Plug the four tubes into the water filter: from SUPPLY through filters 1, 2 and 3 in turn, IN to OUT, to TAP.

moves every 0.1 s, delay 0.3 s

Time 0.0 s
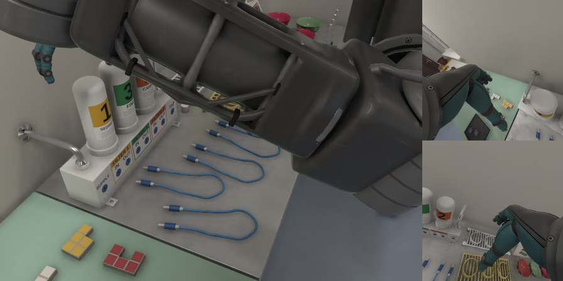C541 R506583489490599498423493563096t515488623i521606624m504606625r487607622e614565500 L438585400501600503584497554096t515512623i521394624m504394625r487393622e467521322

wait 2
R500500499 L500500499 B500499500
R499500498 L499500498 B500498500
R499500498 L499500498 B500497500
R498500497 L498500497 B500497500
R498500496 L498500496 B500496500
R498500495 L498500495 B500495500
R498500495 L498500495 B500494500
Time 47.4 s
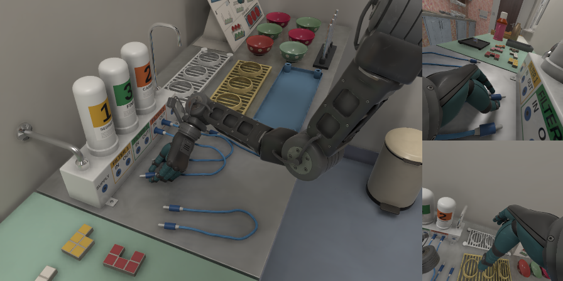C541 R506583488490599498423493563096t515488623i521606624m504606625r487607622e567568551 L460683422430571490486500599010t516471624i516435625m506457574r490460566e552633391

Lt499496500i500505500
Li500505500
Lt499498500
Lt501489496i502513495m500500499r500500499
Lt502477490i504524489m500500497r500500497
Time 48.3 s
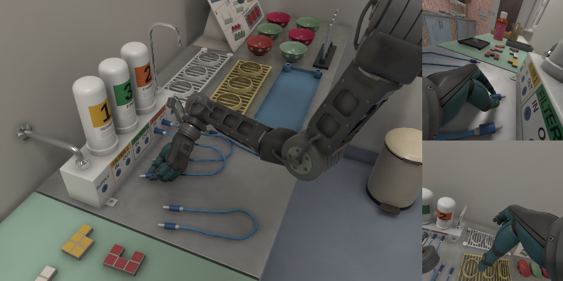C541 R506583488490599498423493563096t515488623i521606624m504606625r487607622e567568551 L460683422430571490486500599003t517467624i517442625m506456573r490460565e552633391

L502501499t503469486m500500497r500500497
L501497499500502500500
L501493498500505500500t503468485i505529485m500500497r500499497
L500490498500510500500t503475490i504523490m500500497
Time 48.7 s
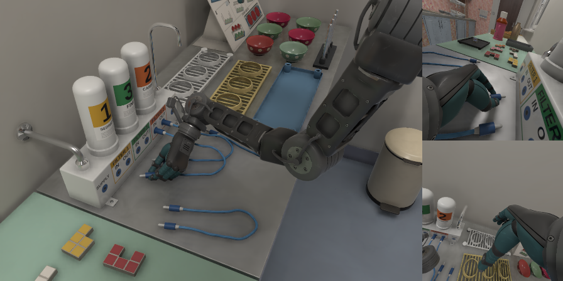C541 R506583488490599498423493563096t515488623i521606624m504606625r487607622e567568551 L460683423430571490486500599002t516466624i516442625m506456569r490460561e552633391

L500489498499514500500t503483494i502515494m500500497r500499498
L500488497499516500500t503486495i502513495m500500497r500499498e505501468
L499486497500518500500m500499498
L498486496500519500500m500499498r500499499
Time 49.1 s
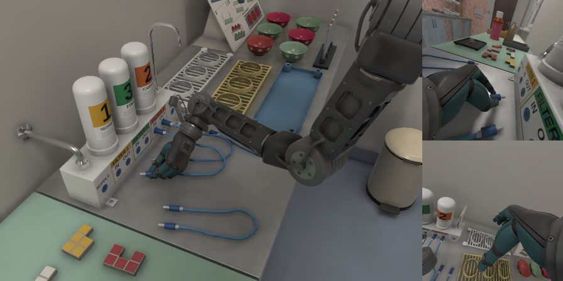C541 R506583488490599498423493563096t515488623i521606624m504606625r487607622e567568551 L460681422429571496494500600002t515466624i516442625m506456566r490459558e553634386

L498487496500518500500
L497491494500517501500
L494495493500515501500
L493498494500511500500
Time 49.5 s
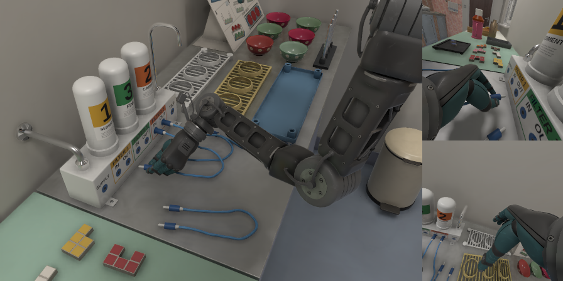C541 R506583488490599498423493563096t515488623i521606624m504606625r487607622e567567551 L460675421431571514520500598003t516466624i516441625m506455563r490458556e556634372

L492499497500507500500
L493500500
L495500502
L497500502
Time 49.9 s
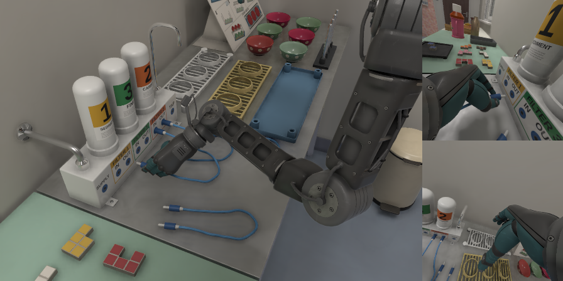C541 R506583488490599498423493563096t515488623i521606624m504606625r487607622e567567551 L458673419435571528540500592003t516466624i516441625m506455562r490458556e556631360

hold
hold
hold
hold
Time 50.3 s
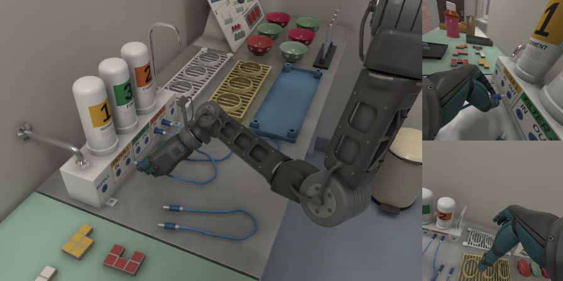C541 R506583488490599498423493563096t515488623i521606624m504606625r487607622e567567551 L456673420436571530543500590003t516466624i516441625m506455562r490458556e555631360

hold
L498501500
L495502501500499500500
L492501503e492500505
L491499504e490499505
L491499503
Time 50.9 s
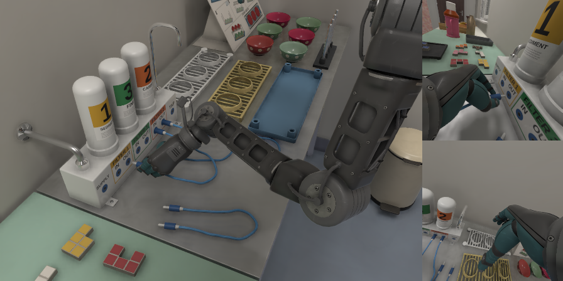C541 R506583488490599498423493563096t515488623i521606624m504606625r487607622e567567551 L455673420436571530542500591003t516466624i516441625m506455562r490458556e555631360

L493500503
L495500502
L495500502t501484495i503515495r499499500
L495499503500500500500t501481493i503519492
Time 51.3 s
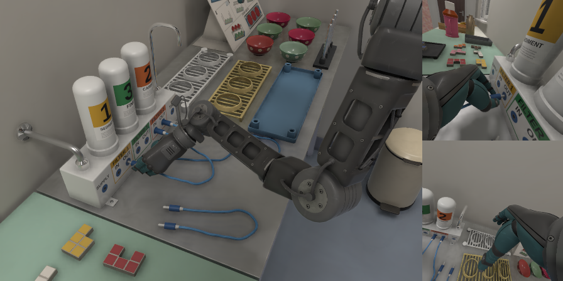C541 R506583488490599498423493563096t515488623i521606624m504606625r487607622e567567551 L452673421436571529542500591003t516466624i516441625m506455562r490458556e552631362

L495499504t502477492i504522491
L495499503t503475490i505525489
Lt503472488i505528487
L496499503t504469485i506531484
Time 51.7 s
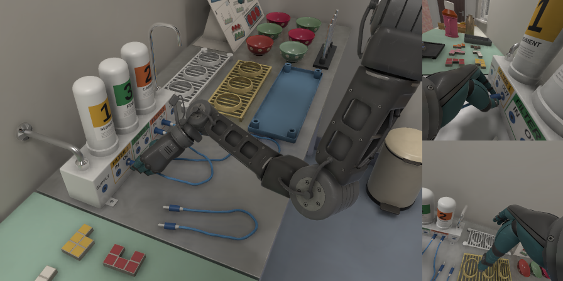C541 R506583488490599498423493563096t515488623i521606624m504606625r487607622e567567551 L450673422436571529542500591003t515466624i516441625m506455562r489457556e551631363

L495499504
L494499505
L493498507t505470486
L491497508
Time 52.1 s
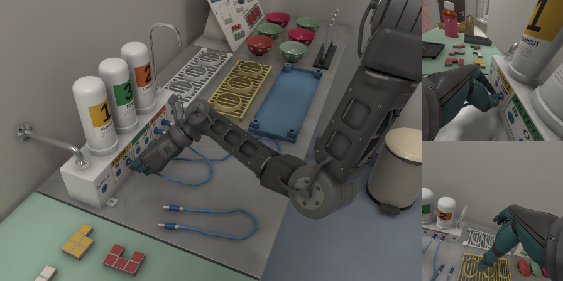C541 R506583488490599498423493563096t515488623i521606624m504606625r487607622e567568551 L450673422436571529541500591002t515465623i516441625m506455562r489457556e550631364

L490497509
L491497510
hold
L497499505
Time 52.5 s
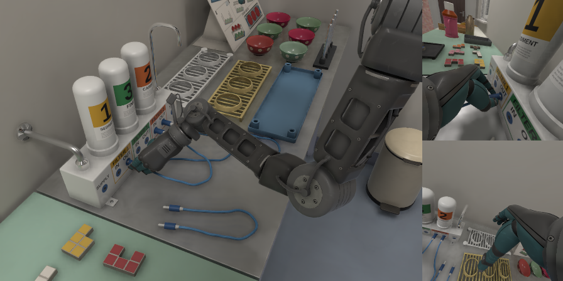C541 R507584487490599498423493563096t515488623i521606624m504606625r487607622e567568551 L449673423436571528541501591001t514465623i516441625m506455562r489457556e549631365

L499500501
L500501499
L501501498
L501501499
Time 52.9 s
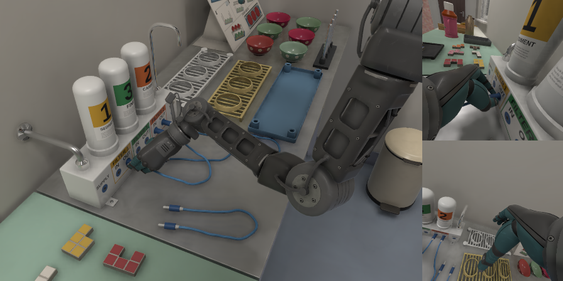C541 R506584488490599498423493563096t515488623i521606624m504606625r487607622e567568551 L449673423436571528541501591001t515464623i516441625m506455562r489457556e549631366

L501501499t502473488i505528486
Lt500480492i503521491
Lt500487496i502514495r500500499
Lt500489496i502512496
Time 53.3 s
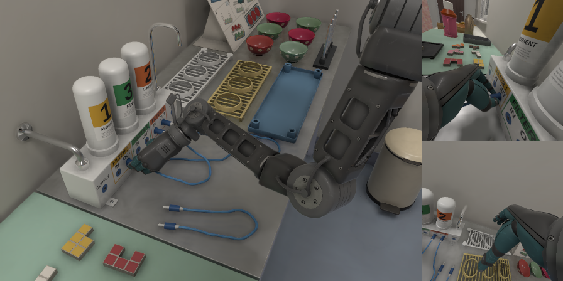C541 R506583488490599498423493563096t515488623i521606624m504606625r487607622e567568551 L449673423436571529542500591002t516465624i516441625m506455562r489457556e550631365

Lt500496499i501504499r501500500
L500501500t500500499i500499500r500500501
Lt500502500i500497500
Lt500503500i499495500
hold
Li500498500
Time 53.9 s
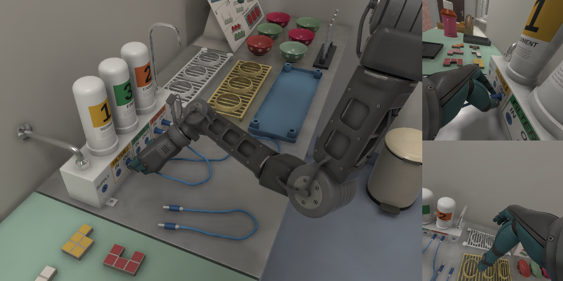C541 R506583488490599498423493563096t515488623i521606624m504606625r487607622e567568551 L449673423436571529542500591005t516467624i516440625m506455562r490457555e550631364

Lt500502500m500500502r500501503
L501498500m500501507r501502506
L504492498i500499500m500501505r501503507
L509486494500499500500t499501500i499499500m500501507r500502506
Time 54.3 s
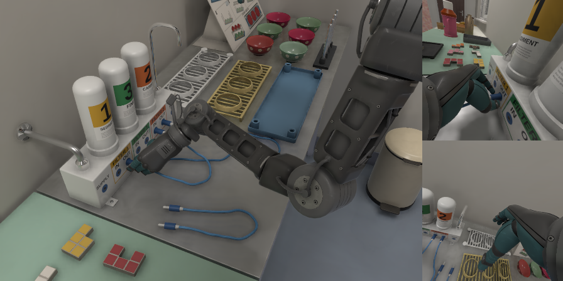C541 R506583488490599498423493563096t515488623i521606624m504606625r487607622e567568551 L449673422436571529542500591009t516470624i515436625m506455562r489457556e550631365

L519482488500496500500m500500505r500501504e510499487
L528483481500493500500m500500505e516500484
L534489475500491500500r500500502e523500482
L537496472500490500500m500500502e527499482
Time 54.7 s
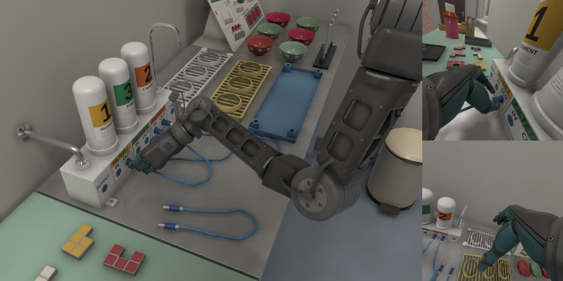C541 R506583488490599498423493563096t515488623i521606624m504606625r487607622e567567551 L452669421435571529541500591011t515472624i515435625m507457570r490460564e551631363

L538500471500490500500e528498481
L537502471500490500500e529497482
L535504471500491500500e528495483
L533505473500491500500e526494484
